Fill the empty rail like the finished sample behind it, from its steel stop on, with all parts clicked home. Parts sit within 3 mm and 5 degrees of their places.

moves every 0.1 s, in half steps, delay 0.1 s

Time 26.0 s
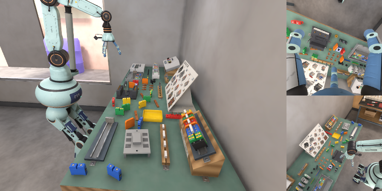C526 R433552533500600500519501598142t500418647i571541647m429541647e352464512

hold
B501499501
B504495504
B508490508
B512484511
B516480515
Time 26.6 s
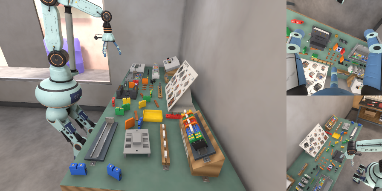C526 R435552531500600499518501598142t500418647i571541647m429541647e355464508

B519476518
B522472521
B524469523
B526467525
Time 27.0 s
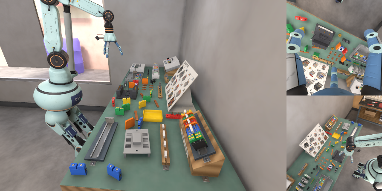C526 R440552524500600499512501599142t500418647i571541647m429541647e362464495

B528465527
B529465527
B530464527
B529464527
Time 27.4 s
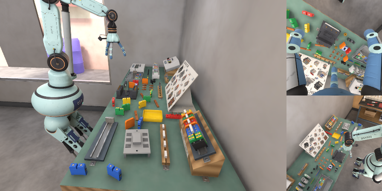C526 R448552514500600499504501600142t500418647i571541647m429541647e373464478

B528465527
B527467526
B525470523
B522473521
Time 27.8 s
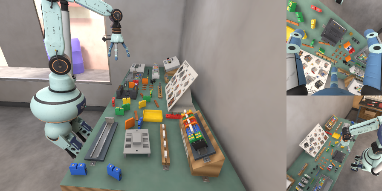C526 R457552504500600500496500600142t500418647i571541647m429541647e384464464

B519476518
B515480515
B512484512
B509489508
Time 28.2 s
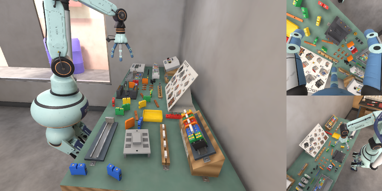C526 R463552499500600500492500600142t500418647i571541647m429541647e391464457

B505495504
hold
hold
hold
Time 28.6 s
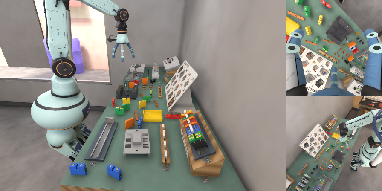C526 R465552498500600500490500599142t500418647i571541647m429541647e393464455

hold
hold
hold
hold
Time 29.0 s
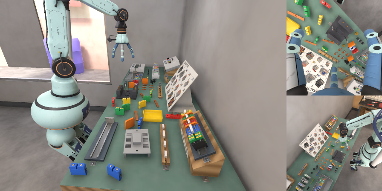C526 R465552498500600500490500599142t500418647i571541647m429541647e393464455

Rt500507500i492496501m508496501
Rt500513502i486492503m523487505
Rt500514503i486492503m531482506
Rt500515502i486492501m531482503
Rt500513501i488493500m528484500
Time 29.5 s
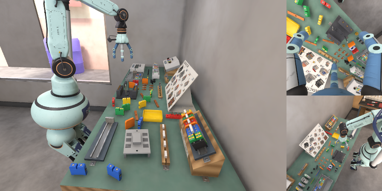C526 R465552498500600500490500599112t500431649i558534649m452528652e393464454

Rt500511499i490494498m526485497
Rt500511498i490494497m523487496
Rt500510497m521488495
hold
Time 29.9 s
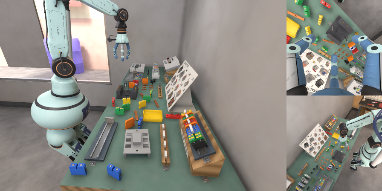C526 R465552498500600500490500599068t500446648i544526647m482511650e393464454

hold
hold
Rm502499500
hold
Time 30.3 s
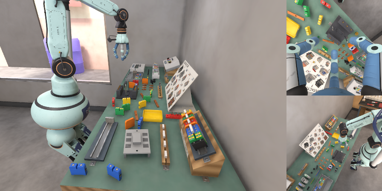C526 R465552498500600500490500599055t500452646i542524646m493505647e393464454

R501500498500504500500
R502502494500512500500
R504510485500528500500
R507522477500542500500
R508542471500554500500
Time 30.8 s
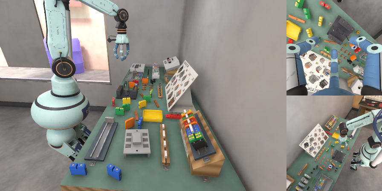C526 R465553497500600500501500600054t500452646i542524646m493504647e393464454

R509560467500562500500
R510568465500564500500
R510572465500564500500
R508574465500564500500
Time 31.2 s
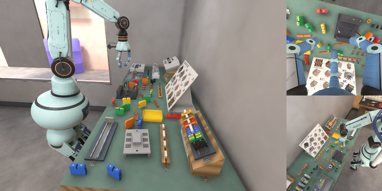C526 R467567489499600500549500587054t500452646i542524646m493504647e397465457

R508574465500566500500
R510572465498566499500
R510570465498564499500
R510572465501564498500
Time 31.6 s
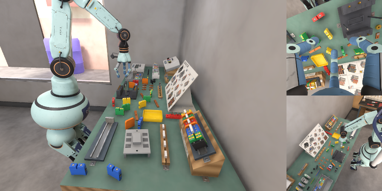C526 R469583481499600500585501553054t500452646i542524646m493504647e406466459

R509572467501564498500
R509572467500566500500
R510570465500564500500
R509566467498558499500
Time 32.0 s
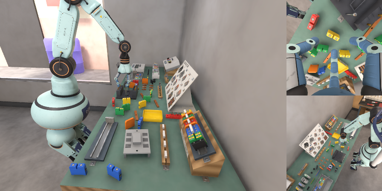C526 R471598474499600500600501507054t500452646i542524646m493504647e417470460

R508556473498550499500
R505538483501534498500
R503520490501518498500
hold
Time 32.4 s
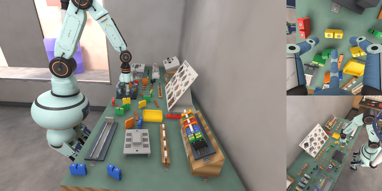C526 R473609469500600500597500476054t500452646i542524646m493504647e425473460

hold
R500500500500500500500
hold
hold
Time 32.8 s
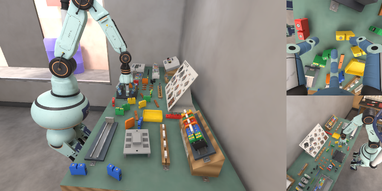C526 R473609469500600500597500474054t500452646i542524646m493504647e425474460

R510500501
R524500503500498500500
R546500505500496500500
R563500505500494500500
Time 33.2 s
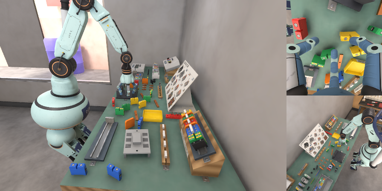C526 R476609469500600500597500475054t500452646i542524646m493504647e428475461

R555500505
R534502503500498500500
R514502502
hold
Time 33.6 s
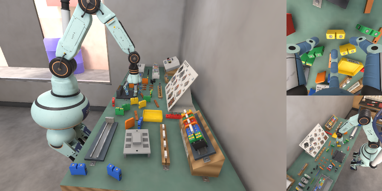C526 R486610470500600500597501478054t500452646i542524646m493504647e433478461

hold
R498516499
R501532498
R501542498498500499500
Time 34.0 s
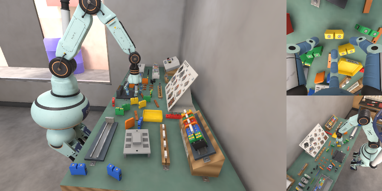C526 R486612470500600500597500478054t500452646i542524646m493504647e435480462

R500544500
R500536500
R500524500
R500510500
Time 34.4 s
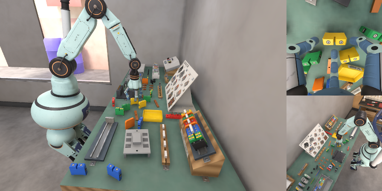C526 R486620470500600499597500478054t500452646i542524646m493504647e440483463

hold
R500500500
hold
Rt500511500i491495500
Ri489494500
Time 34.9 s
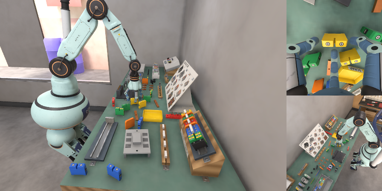C526 R486621470500600499597500478052t500453646i541524646m493504647e441484463

hold
hold
Rt500503500i495496500
Rt500504500i493493500
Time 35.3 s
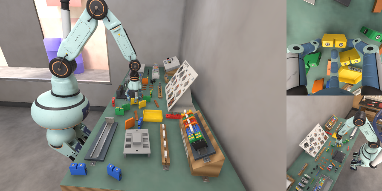C526 R486621470500600499597500478042t500461647i533520647m493504647e441484463

Rt500506500i491491499
Rt500507499i491490498
Rt500509499i491489497
Rt500510498i491488496
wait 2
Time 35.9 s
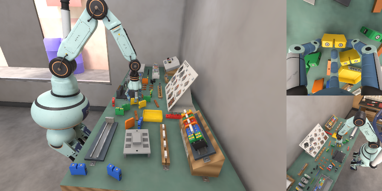C526 R486621470500600499597500478040t500461647i531519647m493504647e441484463

R500492500
R499478498
R492454485501502498500
R484432468501504498500
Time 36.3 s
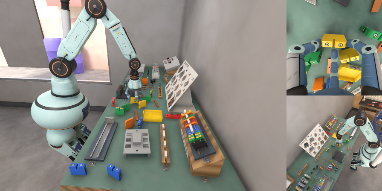C526 R486616468500600500597499477040t500461647i531519647m493504647e436481462

R471430440502508501500
R459444416501512502500
R453470402501514502500
R452490399500514500500
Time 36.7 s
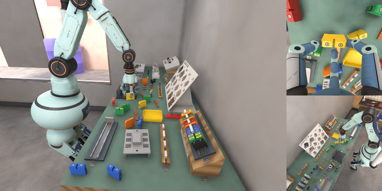C526 R478604452500600501595500469040t500461647i531519647m493504647e423473455

R452500397500516500500
R453500395500516500500
R451500395499516502500
R451502395499514502500
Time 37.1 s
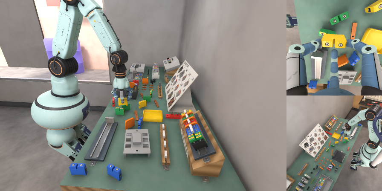C526 R467604430501600502591500459040t500461647i531519647m493504647e418471448

R452502397499514502500
R452502397499514502500
R457502409500514500500
R465504426500512500500
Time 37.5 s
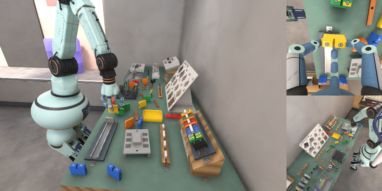C526 R458604411501600503587501450040t500461647i531519647m493504647e417471443

R478510452
R491518479498502501500
R498534493
R501546498
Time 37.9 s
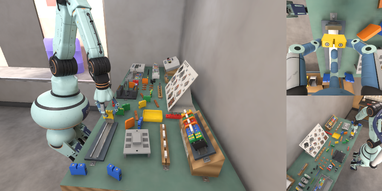C526 R454608402501600503585501447040t500461647i531519647m493504647e420473436

R500538500
R500524500
R500510500
hold
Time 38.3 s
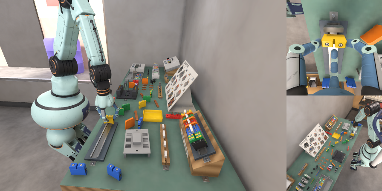C526 R454614402501600503585501447040t500461647i531519647m493504647e424476433

hold
R500504506504496501500
R501508511506494502500
R501512511504496501500
